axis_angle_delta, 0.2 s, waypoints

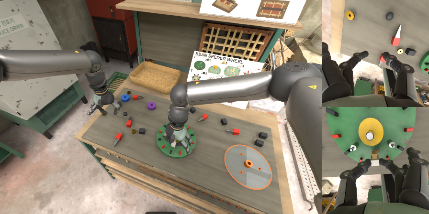R 471 -63 88, -1 0 -100, -37 -93 0, 15, tips 0 -18 144, 23 78 145, 0 15 146, -23 78 145. L 621 271 140, 1 1 -100, -4 -100 -1, 34, tips 0 27 145, 23 -102 129, 0 -25 147, -23 -101 131. Base. Head 0 48. Camera 136 2 724, 67 0 -75, 0 -100 0

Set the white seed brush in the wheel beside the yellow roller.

right position: -0.1 0.0 -0.4; rotation: 0.64 -0.02 0.77 0.4; gripper: 0.0; thumb: 0.0 1.1 -0.4; index: 0.0 0.0 0.0; middle: 0.0 -1.6 -0.7; ring: 0.0 0.0 0.0
left position: 0.0 -0.1 0.0; rotation: 1.00 -0.08 0.05 0.1; gripper: 3.4; thumb: 0.0 0.0 0.0; index: 0.0 0.0 0.0; middle: 0.0 -0.1 0.0; ring: 0.0 -0.2 -0.2
base: 0.0 0.0 0.0
